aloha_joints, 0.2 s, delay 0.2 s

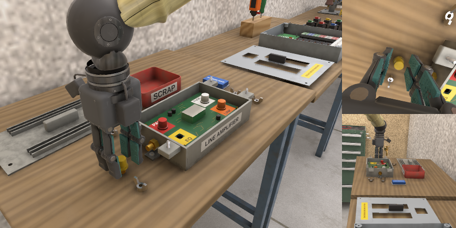R joints 131 20 49 99 -52 -65 68, 734 -15 37, 0 0 -100, -20 -98 0, 37. Torso joints 454. Camera 466 253 352, 44 -73 -52, -86 -51 -1
[2.285, 0.341, 0.857, 1.726, -0.911, -1.135, 1.192, 0.33, 0.454]

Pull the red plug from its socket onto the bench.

[2.293, 0.341, 0.860, 1.726, -0.904, -1.141, 1.190, 0.33, 0.454]
